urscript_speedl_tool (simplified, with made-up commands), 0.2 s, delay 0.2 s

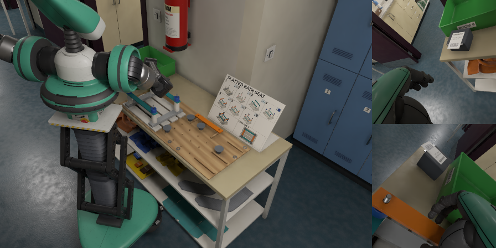R -278 1069 1660, -1 100 0, -66 0 75, 41, tips 15 19 124, 24 75 125, 6 75 125, -10 42 59, -22 40 53. L -754 889 1510, 0 100 -1, -17 0 -99, 96, tips 15 12 123, 21 -106 124, 4 -106 125, -13 -107 122, -28 -104 102. Base. Camera 1220, 1 65 76, 100 -2 0

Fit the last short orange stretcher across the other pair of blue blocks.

right: speedl(in_tool([-0.002, -0.006, -0.033, 0.00, 0.00, 0.00]), a=5)
right: rq_move(144)
right: set_thumb([0.000, 0.000, 0.000])
right: set_index([0.000, 0.000, 0.000])
right: set_middle([0.000, 0.000, 0.000])
right: set_ring([0.000, 0.000, 0.000])
right: set_little([0.001, -0.003, 0.005])
left: speedl(in_tool([0.000, 0.000, 0.000, 0.00, 0.00, 0.00]), a=5)
left: rq_move(0)
left: set_thumb([0.000, 0.000, 0.000])
left: set_index([0.000, 0.000, 0.000])
left: set_middle([0.000, 0.000, 0.000])
left: set_ring([0.000, 0.000, 0.000])
left: set_little([0.000, 0.000, 0.000])
set_base([0.000, 0.000, 0.00])
